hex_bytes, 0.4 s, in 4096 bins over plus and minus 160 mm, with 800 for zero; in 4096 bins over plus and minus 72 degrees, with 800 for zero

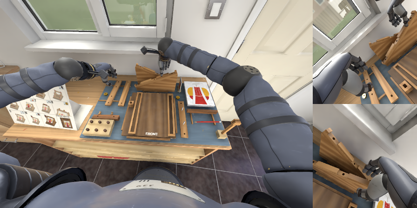R 33 399 577, 0 100 -1, 5 1 100, 45, tips 15 17 124, 21 77 125, 4 77 126, -12 78 122, -27 80 109. L -234 360 442, 6 97 25, -22 26 -94, 38, tips 15 -21 124, 21 -73 126, 4 -73 125, -12 -75 122, -27 -76 109. Base. Head 6 52. Camera 1377, 0 79 61, 100 0 0

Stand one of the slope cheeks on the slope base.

872880875800800800855800800800800800800800800800800800800800800800800800800800800800991800800800800800800800800800800800800800800800800800800800800
